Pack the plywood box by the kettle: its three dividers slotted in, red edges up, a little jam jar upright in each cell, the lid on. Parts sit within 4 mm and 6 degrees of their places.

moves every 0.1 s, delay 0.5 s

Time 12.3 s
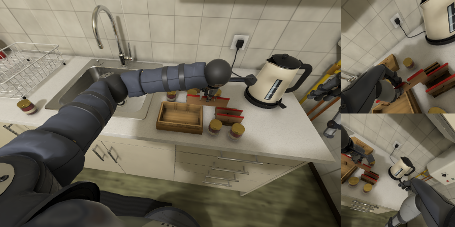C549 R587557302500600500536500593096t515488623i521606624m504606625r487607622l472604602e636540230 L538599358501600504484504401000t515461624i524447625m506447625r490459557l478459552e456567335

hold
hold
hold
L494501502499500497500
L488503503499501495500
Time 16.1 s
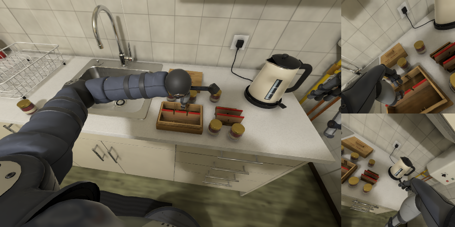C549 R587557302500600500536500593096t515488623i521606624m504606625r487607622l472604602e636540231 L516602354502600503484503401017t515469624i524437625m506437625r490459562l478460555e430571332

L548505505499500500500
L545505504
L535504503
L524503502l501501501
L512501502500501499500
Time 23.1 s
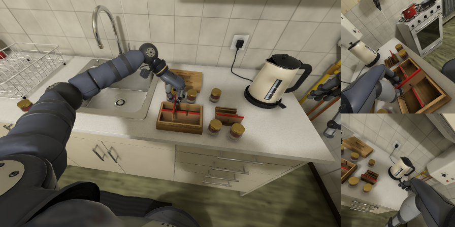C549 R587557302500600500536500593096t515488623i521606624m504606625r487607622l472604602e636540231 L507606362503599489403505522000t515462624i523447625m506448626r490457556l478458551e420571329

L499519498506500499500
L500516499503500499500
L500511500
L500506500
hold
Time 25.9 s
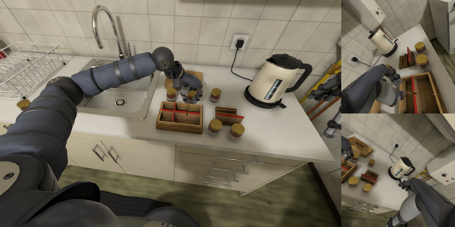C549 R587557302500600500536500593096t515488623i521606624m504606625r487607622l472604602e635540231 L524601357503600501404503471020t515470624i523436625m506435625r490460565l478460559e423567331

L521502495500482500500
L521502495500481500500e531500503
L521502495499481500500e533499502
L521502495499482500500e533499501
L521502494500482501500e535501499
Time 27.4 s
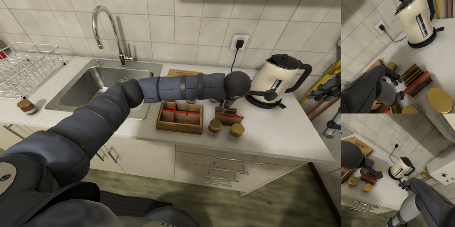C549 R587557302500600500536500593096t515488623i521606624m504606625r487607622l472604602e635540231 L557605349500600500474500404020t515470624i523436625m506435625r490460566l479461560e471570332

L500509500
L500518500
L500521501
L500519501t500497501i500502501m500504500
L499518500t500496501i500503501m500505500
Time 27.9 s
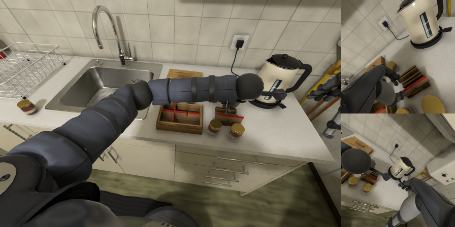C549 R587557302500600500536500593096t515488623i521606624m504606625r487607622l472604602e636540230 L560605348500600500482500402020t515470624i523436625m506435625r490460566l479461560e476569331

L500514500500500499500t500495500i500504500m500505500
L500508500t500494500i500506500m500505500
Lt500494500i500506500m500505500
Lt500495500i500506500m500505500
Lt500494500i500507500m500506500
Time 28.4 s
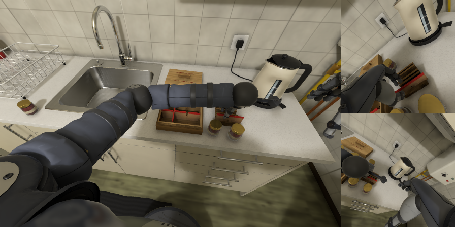C549 R587557302500600500536500593096t515488623i521606624m504606625r487607622l472604602e635540230 L560613348500600500482500402019t515470624i523436625m506436625r490460566l479461560e475574330

Lt500498499i500502499m500501499
Lt501493497i499503498m500502498r500500499l500500499
Lt501488495i499503497m500503497r500500497l501500497
Lt502487496i499505498m500505498
L500498499t501489496r500500497l501499497
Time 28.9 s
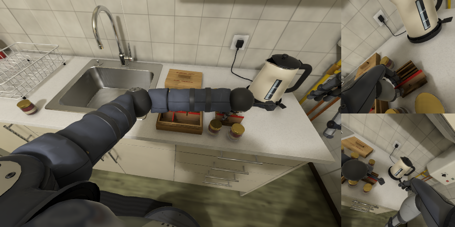C549 R587557302500600500536500593096t515488623i521606624m504606625r487607622l472604602e635540230 L560617348500600500482500402003t515462625i523444626m506444626r490460566l479461560e475576329

L500489499i499506498m500506497r500500497l501500497
L500477500r500500497l500500498e501485505
L499469500r500500497l500500498
L498466500500502500500
L494469500500507500500r500499497l500499498
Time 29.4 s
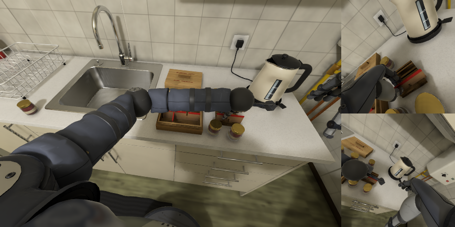C549 R587557302500600500536500593096t515488623i521606624m504606625r487607622l472604602e635540230 L560617348500600500482500402000t515460624i524445625m506445625r490460564l479461557e475576329

L489475501500512500500
L484484502500516500500
L483491502500518500500r499499499l500499499
L483498502500518500500
L484500502500518499500
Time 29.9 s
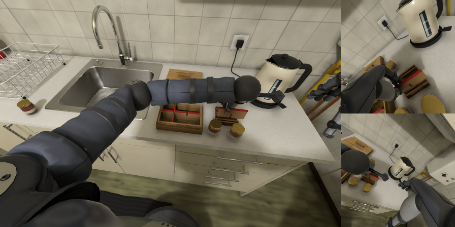C549 R587557302500600500536500593096t515488623i521606624m504606625r487607622l472604602e635540231 L560605348501600500481500402000t515460624i524445625m507445625r490460559l479461554e475569331

L483501502500518499500t502490497r500499499l500499499
L483501502500518499500
L483502502500519499500e470498501
L483502502500519500500e471497500
L483501502500518500500
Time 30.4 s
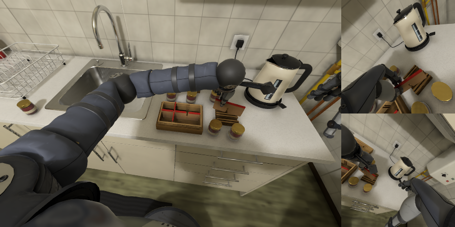C549 R587557302500600500536500593096t515488623i521606624m504606625r487607622l472604602e636540230 L553597349501600501454501411000t515460624i524445625m507445625r490458557l478459552e462567335

L484501502500518499500
L483502502500518499500
L483502502500518499500
L483501502500518500500
L483501502500519500500
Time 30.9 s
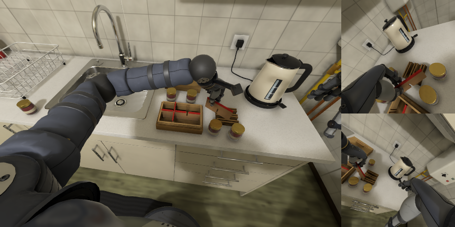C549 R587557302500600500536500593096t515488623i521606624m504606625r487607622l472604602e636540231 L544598350502600501427502432000t515460624i524445625m507446625r490458556l478458551e445567336

L484502502500519499500
L484502502500518499500
L483501502501518500500
L483501502501518500500
L484502501500518500500
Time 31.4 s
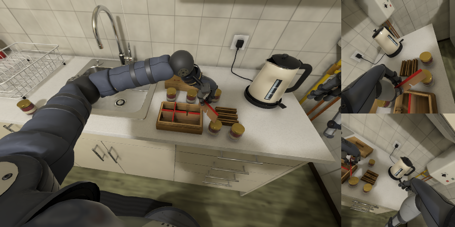C549 R587557302500600500536500593096t515488623i521606624m504606625r487607622l472604602e636540230 L534598351503600500407503463000t515460624i524445625m507446625r490458556l478458551e431568333

L485502502500517500500
L488501502500514500500
L492500501500510500500
L496500500
hold
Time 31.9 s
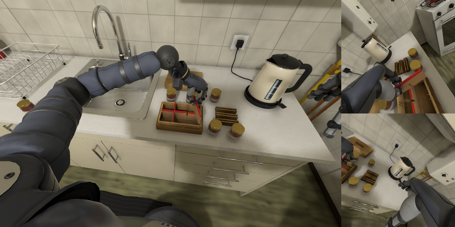C549 R587557302500600500536500593096t515488623i521606624m504606625r487607622l472604602e636540231 L525599352504600500400504496000t515460624i524445625m507446625r490458556l478458551e425569331

L500500500500500500500
hold
L500501501
L500505506497500500500
L501508512494501501500
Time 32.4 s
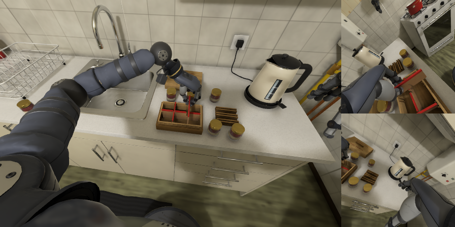C549 R587557302500600500536500593096t515488623i521606624m504606625r487607622l472604602e635540231 L520600353504600499401504515000t515460624i524445625m507446625r490458556l478458551e424569331

L502510514493501501500
L502510513494501501500
L501510508496501501500
L500509503e503500501
L500507503
L500504505
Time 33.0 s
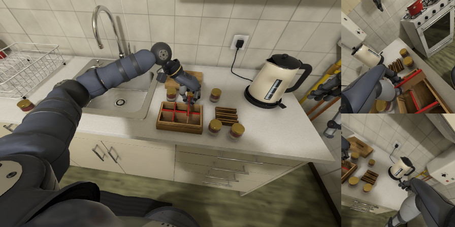C549 R587557302500600500536500593096t515488623i521606624m504606625r487607622l472604602e636540231 L521602356504600495401504515000t515460624i524445625m507446625r490458556l478458551e426570331

L501503504
L500505501501499500500
L500508498504500500500
L499512497507500499500
L499516497507500498500
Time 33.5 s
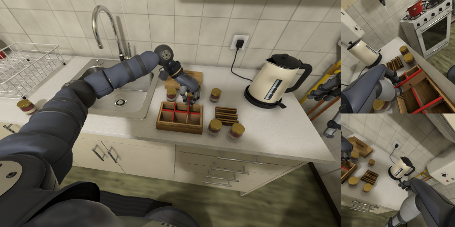C549 R587557302500600500536500593096t515488623i521606624m504606625r487607622l472604602e635540231 L521606359502599489401504516000t515460624i524445625m507446625r490458556l478458551e430571332

L499519497506500499500
L500517499504500500500
L500511500
L500506500
hold
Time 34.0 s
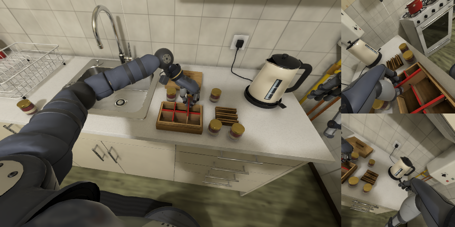C549 R587557302500600500536500593096t515488623i521606624m504606625r487607622l472604602e635540231 L521610360503600494401504516000t516460624i524445625m507446625r490458556l478458551e428572331

hold
hold
L500500500t501492497i499504499m499503499
Lt500497499i500501499m500501499
Lt500501500i500499500m500499500
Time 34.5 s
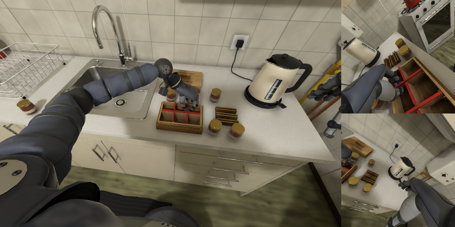C549 R587557302500600500536500593096t515488623i521606624m504606625r487607622l472604602e635540231 L521617359504600500401504516000t516460624i524445625m507446625r490458556l478458551e426576330

L500497500t500502500i500498500m500498500
L500488500t500503500i500497500m500497500
L499476501t500504500i500496500m500496500
L497464505500498500500t500506500i500495500m500495500r500500503l501502502
L493460510500494500500t500504500i500497500r500501504l500501503e496479505
L486472521500489501500t500511500i500490500m500490500r500500505l501502505
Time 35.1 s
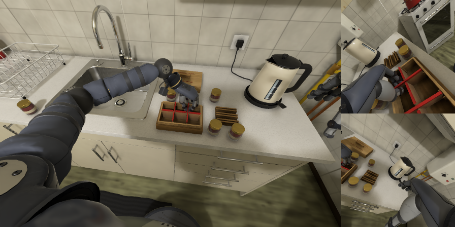C549 R587557302500600500536500593096t515488623i521606624m504606625r487607622l472604602e635540231 L521617359504600500401504516003t515462624i524444625m507444625r490458556l478458551e426575330

L479489530499485501500t500518500i500483500m500483500r500501505l500501503
L476500535499482501500t500521500i500479500m500480500r500500503
L476504536500482501500r500500502l500500502
L477504535500482502500r500500502
L479504531500484502500
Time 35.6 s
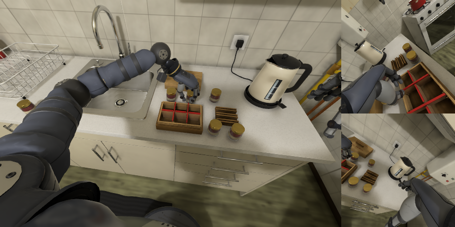C549 R587557302500600500536500593096t515488623i521606624m504606625r487607622l472604602e635540231 L519602363504600500401504510015t515468624i524438625m507438625r490458559l478459553e425570331

L483503525500487501500l500500502
L488502517500491501500r500501501
L494501509l501500501
L498500503501499500500r500501501l501500501
hold
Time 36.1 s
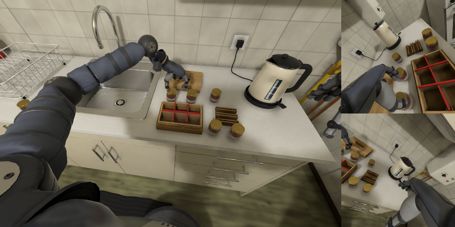C549 R587557302500600500536500593096t515488623i521606624m504606625r487607622l472604602e636540230 L507602381501600500402501478058t515490624i524416625m507417625r490459564l478460557e421567330

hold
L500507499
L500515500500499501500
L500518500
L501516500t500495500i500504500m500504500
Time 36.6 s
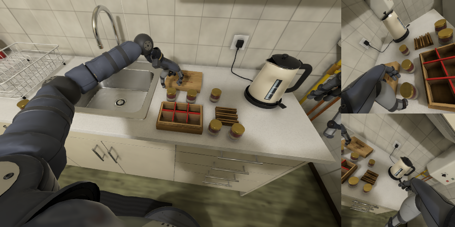C549 R587557302500600500536500593096t515488623i521606624m504606625r487607622l472604602e636540230 L502603387500600500405500468059t515490624i524416625m507417625r490460566l479461559e420566330

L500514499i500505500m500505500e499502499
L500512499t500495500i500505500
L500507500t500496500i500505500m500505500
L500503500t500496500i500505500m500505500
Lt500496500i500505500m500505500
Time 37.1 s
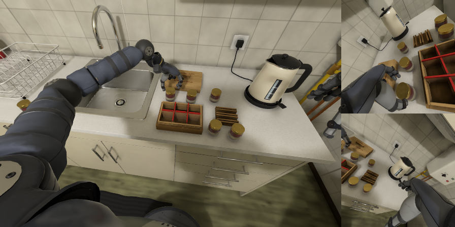C549 R587557302500600500536500593096t515488623i521606624m504606625r487607622l472604602e635540230 L502609387499600500406499467058t515490624i524417625m507417625r490460566l479461560e420569330

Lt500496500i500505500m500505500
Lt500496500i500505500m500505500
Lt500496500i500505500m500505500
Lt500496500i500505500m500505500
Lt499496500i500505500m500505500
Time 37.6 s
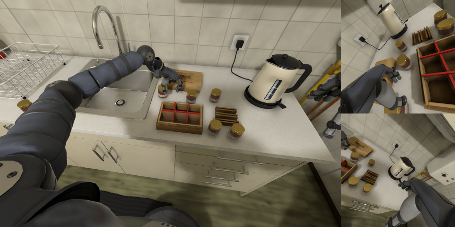C549 R587557302500600500536500593096t515488623i521606624m504606625r487607622l472604602e636540230 L502613387500600500406500467043t515483624i524424625m507425625r490460566l479461560e420569329

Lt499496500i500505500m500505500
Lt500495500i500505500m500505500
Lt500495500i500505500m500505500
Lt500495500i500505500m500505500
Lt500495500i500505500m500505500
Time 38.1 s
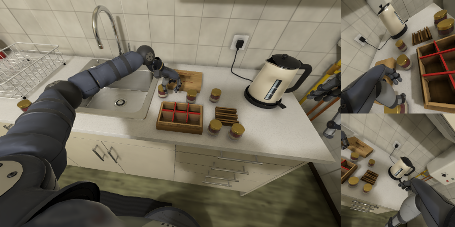C549 R587557302500600500536500593096t515488623i521606624m504606625r487607622l472604602e636540230 L502613387500600500406500467030t516477624i524432625m507433625r490460566l479461560e420569329

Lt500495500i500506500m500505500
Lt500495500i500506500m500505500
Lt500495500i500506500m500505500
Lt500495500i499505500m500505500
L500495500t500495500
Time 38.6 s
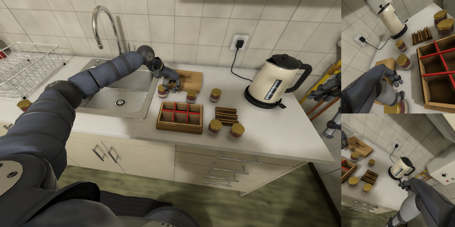C549 R587557302500600500536500593096t515488623i521606624m504606625r487607622l472604602e636540230 L502613387500600500406500467015t515470625i524440626m507441625r490460566l479461560e420569329

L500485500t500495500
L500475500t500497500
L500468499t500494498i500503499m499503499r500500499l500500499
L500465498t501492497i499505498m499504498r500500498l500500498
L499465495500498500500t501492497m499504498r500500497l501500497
